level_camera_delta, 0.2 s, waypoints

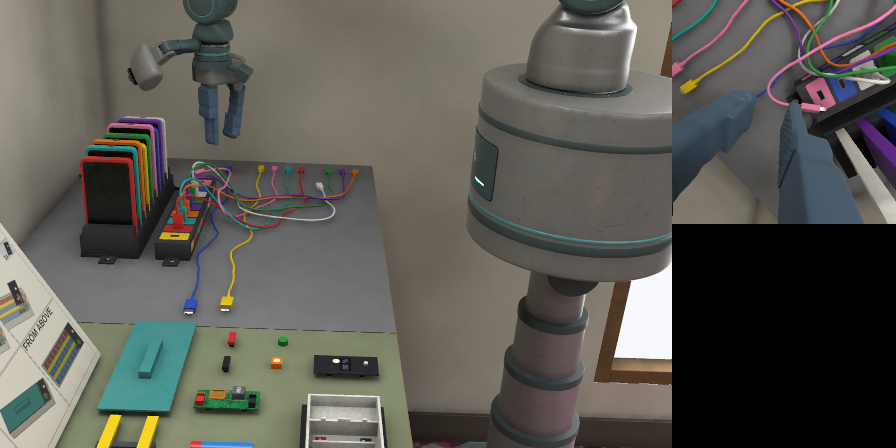R -209 434 1363, 1 100 0, -74 1 -68, 27. Base. Camera 539, 2 40 91, 100 -4 0

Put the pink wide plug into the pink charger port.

R488510498460591499500 B500500500
